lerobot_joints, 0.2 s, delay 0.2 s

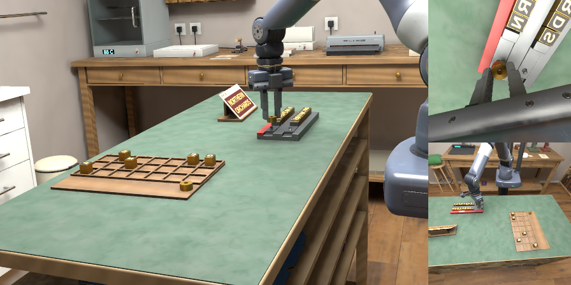R joints 27 49 74 0 57 -160, 526 -233 925, 0 0 -100, -73 -68 0, 24. Torso joints 541. Base. Camera 13 1096 1243, 45 -86 -26, -89 -45 -6
{"j1.pos": 26.6, "j2.pos": 49.1, "j3.pos": 73.9, "j4.pos": 0.1, "j5.pos": 57.1, "j6.pos": -159.9, "grip.pos": 22, "t1.pos": 540.8, "forward.pos": 0.0, "left.pos": 0.0, "turn_left.pos": 0.0}

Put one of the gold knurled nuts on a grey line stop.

{"j1.pos": 26.5, "j2.pos": 50.2, "j3.pos": 73.7, "j4.pos": 0.1, "j5.pos": 56.2, "j6.pos": -159.7, "grip.pos": 0, "t1.pos": 540.8, "forward.pos": -0.1, "left.pos": 0.1, "turn_left.pos": 0.0}
